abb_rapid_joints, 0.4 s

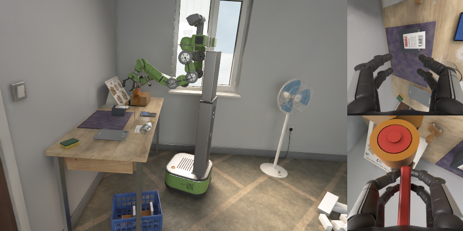R joints -47 -2 50 63 -23 -81 -53, 602 115 265, 88 -5 -47, -24 81 -53, 15, tips 18 -14 146, 18 18 147, -18 16 146, -18 -16 146. L joints 16 -24 79 69 39 -116 39, 551 335 272, 48 14 -87, -83 -24 -50, 55, tips 18 36 147, 18 -35 146, -18 -35 147, -18 36 147. Torso joints 780. Base. Camera -448 1866 657, 32 -89 -33, -93 -36 6
T_ROB_R: MoveAbsJ [-47.2,-2.3,49.7,63.2,-23.4,-81.4,-53.1], vmax, fine, tool0;
T_ROB_R: g_MoveTo 15.5;
T_ROB_R: Set_thumb [18.4,-13.9,146.0];
T_ROB_R: Set_index [18.4,17.6,146.6];
T_ROB_R: Set_middle [-18.4,15.6,146.1];
T_ROB_R: Set_ring [-18.4,-15.8,145.6];
T_ROB_L: MoveAbsJ [16.2,-23.7,79.1,69.3,38.9,-116.4,39.0], vmax, fine, tool0;
T_ROB_L: g_MoveTo 54.5;
T_ROB_L: Set_thumb [18.2,35.5,146.9];
T_ROB_L: Set_index [18.4,-35.0,146.3];
T_ROB_L: Set_middle [-18.4,-35.5,146.8];
T_ROB_L: Set_ring [-18.4,36.0,146.7];
Set_torso [780.4];
Set_base [0.0,0.0,0.0];

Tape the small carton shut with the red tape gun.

T_ROB_R: MoveAbsJ [-39.5,-5.9,60.8,70.5,-6.4,-89.3,-59.4], vmax, fine, tool0;
T_ROB_R: g_MoveTo 0.8;
T_ROB_R: Set_thumb [17.5,10.7,132.3];
T_ROB_R: Set_index [19.4,-15.5,129.6];
T_ROB_R: Set_middle [-17.4,-17.6,127.9];
T_ROB_R: Set_ring [-17.4,18.0,125.1];
T_ROB_L: g_MoveTo 54.7;
T_ROB_L: Set_thumb [18.2,35.8,146.7];
T_ROB_L: Set_index [18.4,-35.2,146.3];
T_ROB_L: Set_middle [-18.4,-35.2,146.0];
T_ROB_L: Set_ring [-18.4,36.0,146.6];
